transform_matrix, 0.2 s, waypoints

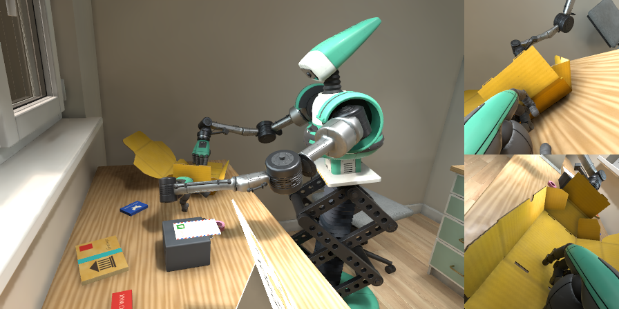R 555 -122 16, 0 0 -100, 0 100 0, 56, tips 12 -1 124, 15 96 125, 6 44 74, -10 40 66, -22 39 59. L 573 190 20, -3 -47 -88, 4 88 -47, 28, tips 16 -17 107, 16 -77 108, 6 -44 74, -10 -41 66, -22 -39 60. Base. Camera 408 1104 495, 2 -95 -31, -100 -3 5
right matrix: -1.000 -0.001 0.003 0.555 -0.001 1.000 0.001 -0.122 -0.003 0.001 -1.000 0.016; gripper: 0.056; thumb: 0.012 -0.001 0.124; index: 0.015 0.096 0.125; middle: 0.006 0.044 0.074; ring: -0.010 0.040 0.066; little: -0.022 0.039 0.059
left matrix: -0.999 0.041 -0.035 0.573 0.052 0.883 -0.467 0.190 0.012 -0.468 -0.883 0.020; gripper: 0.028; thumb: 0.016 -0.017 0.107; index: 0.016 -0.077 0.108; middle: 0.006 -0.044 0.074; ring: -0.010 -0.041 0.066; little: -0.022 -0.039 0.060
base: 0.000 0.000 0.000

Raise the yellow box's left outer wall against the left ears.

right matrix: -1.000 -0.009 -0.004 0.555 -0.009 1.000 -0.001 -0.123 0.004 -0.001 -1.000 0.001; gripper: 0.041; thumb: 0.009 0.005 0.125; index: 0.016 0.095 0.125; middle: 0.006 0.044 0.073; ring: -0.009 0.040 0.065; little: -0.021 0.040 0.058
left matrix: -0.999 0.040 -0.034 0.573 0.051 0.886 -0.460 0.139 0.012 -0.461 -0.887 0.018; gripper: 0.029; thumb: 0.015 -0.017 0.107; little: -0.021 -0.039 0.060
